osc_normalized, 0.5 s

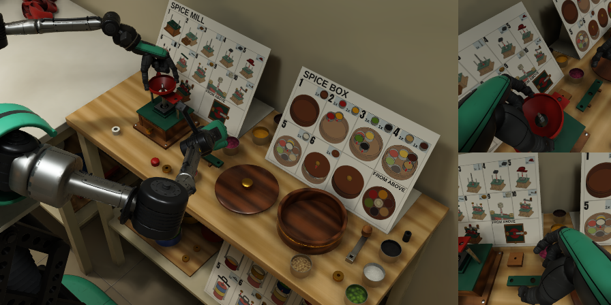R 541 -202 126, 16 66 -73, 97 -24 0, 39, tips 15 10 124, 15 84 125, 6 43 74, -10 40 66, -22 39 59. L 585 2 177, -17 -34 -93, -88 47 0, 52, tips 16 -1 125, 16 -92 126, 6 -45 62, -10 -43 56, -22 -42 51. Base. Camera -254 -1001 1231, 52 45 -72, 66 -75 0

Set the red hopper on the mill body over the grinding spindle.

[0.000, 0.000, 0.000, 0.000, 0.000, 0.000, 0.19, 0.000, 0.000, 0.000, 0.000, 0.000, 0.000, 0.000, 0.000, 0.000, 0.000, 0.000, 0.000, 0.000, 0.000, 0.000, -0.003, -0.002, -0.026, 0.000, 0.000, 0.000, 0.23, 0.000, 0.000, 0.000, 0.000, 0.000, 0.000, 0.000, 0.000, 0.000, 0.000, 0.000, 0.000, 0.000, 0.000, 0.000, 0.000, 0.000, 0.000]
